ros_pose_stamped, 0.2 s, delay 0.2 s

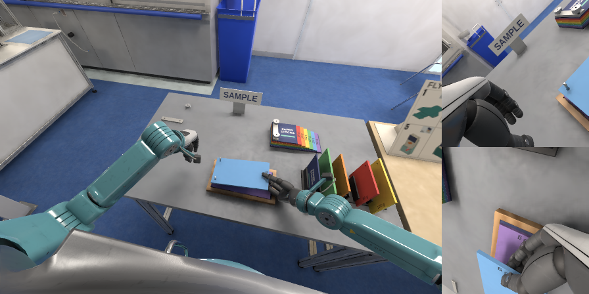R 432 -68 72, 48 88 6, 9 2 -100, 1, tips 16 37 124, 21 52 123, 5 52 124. L 447 196 110, 0 0 -100, -100 1 0, 29, tips 15 -25 125, 21 -69 125, 4 -69 126. Base. Camera 105 16 636, 60 13 -79, 21 -98 0
right_pose: {position: {x: 0.4319, y: -0.0680, z: 0.0717}, orientation: {x: -0.669, y: 0.146, z: -0.204, w: 0.700}}
right_gripper: {position: 0.0005}
right_thumb: {thumb_x: 0.0162, thumb_y: 0.0368, thumb_z: 0.1235}
right_index: {index_x: 0.0210, index_y: 0.0523, index_z: 0.1232}
right_middle: {middle_x: 0.0054, middle_y: 0.0522, middle_z: 0.1244}
left_pose: {position: {x: 0.4471, y: 0.1962, z: 0.1101}, orientation: {x: 0.704, y: -0.710, z: -0.001, w: 0.000}}
left_gripper: {position: 0.0294}
left_thumb: {thumb_x: 0.0153, thumb_y: -0.0246, thumb_z: 0.1247}
left_index: {index_x: 0.0210, index_y: -0.0687, index_z: 0.1250}
left_middle: {middle_x: 0.0043, middle_y: -0.0692, middle_z: 0.1258}
base: {forward: 0.0000, left: 0.0000, turn_left: 0.000}

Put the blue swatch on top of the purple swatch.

right_pose: {position: {x: 0.4329, y: -0.0674, z: 0.0591}, orientation: {x: -0.797, y: 0.185, z: -0.165, w: 0.550}}
right_gripper: {position: 0.0038}
right_thumb: {thumb_x: 0.0162, thumb_y: 0.0356, thumb_z: 0.1236}
right_index: {index_x: 0.0207, index_y: 0.0548, index_z: 0.1235}
right_middle: {middle_x: 0.0055, middle_y: 0.0546, middle_z: 0.1249}
left_pose: {position: {x: 0.4470, y: 0.1964, z: 0.1103}, orientation: {x: 0.704, y: -0.710, z: -0.001, w: 0.000}}
left_thumb: {thumb_x: 0.0154, thumb_y: -0.0238, thumb_z: 0.1239}
left_index: {index_x: 0.0210, index_y: -0.0689, index_z: 0.1250}
left_middle: {middle_x: 0.0043, middle_y: -0.0691, middle_z: 0.1258}
base: {forward: 0.0001, left: 0.0001, turn_left: 0.000}
